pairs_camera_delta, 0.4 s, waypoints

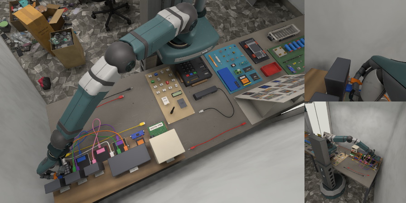R -409 324 670, 11 78 62, -98 19 -6, 0, tips 15 37 104, 19 57 108, 7 46 62. Base. Camera 1690, 3 -38 -93

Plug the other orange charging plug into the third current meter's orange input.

position x=+0 y=+0 z=+1 thumb thumb_x=+4 thumb_y=+7 thumb_z=-3 index index_x=+2 index_y=-10 index_z=-6 middle middle_x=+0 middle_y=+0 middle_z=-1 | base forward=+0 left=+0 turn_left=-0.1
